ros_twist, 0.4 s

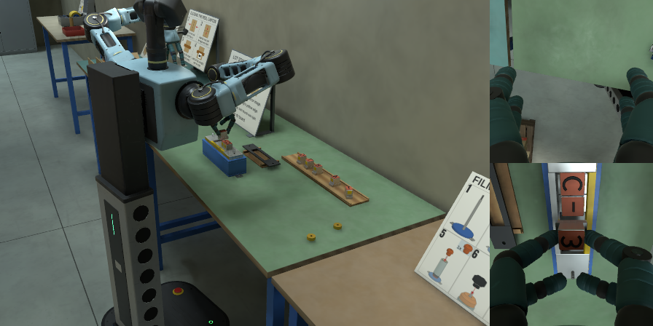R 322 35 130, 0 -1 -100, -98 21 0, 21, tips 19 -18 131, 19 19 131, -19 13 105, -19 -13 105. L 364 439 314, 0 0 -100, 0 -100 0, 112, tips 19 66 131, 19 -66 131, -19 -66 131, -19 66 131. Base. Camera -736 -1400 826, 57 70 -42, 77 -63 0

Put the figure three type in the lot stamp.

right_twist: {linear: {x: -0.001, y: -0.001, z: -0.013}, angular: {x: 0.00, y: 0.00, z: 0.00}}
right_gripper: {position: 0.007}
right_thumb: {thumb_x: 0.000, thumb_y: 0.000, thumb_z: 0.000}
right_index: {index_x: 0.000, index_y: 0.000, index_z: 0.000}
right_middle: {middle_x: 0.000, middle_y: 0.000, middle_z: 0.000}
right_ring: {ring_x: 0.000, ring_y: 0.000, ring_z: 0.000}
left_twist: {linear: {x: 0.000, y: -0.001, z: 0.000}, angular: {x: 0.00, y: 0.00, z: 0.00}}
left_gripper: {position: 0.112}
left_thumb: {thumb_x: 0.000, thumb_y: 0.000, thumb_z: 0.000}
left_index: {index_x: 0.000, index_y: 0.000, index_z: 0.000}
left_middle: {middle_x: 0.000, middle_y: 0.000, middle_z: 0.000}
left_ring: {ring_x: 0.000, ring_y: 0.000, ring_z: 0.000}
cmd_vel: {linear: {x: 0.000, y: 0.000}, angular: {z: 0.000}}
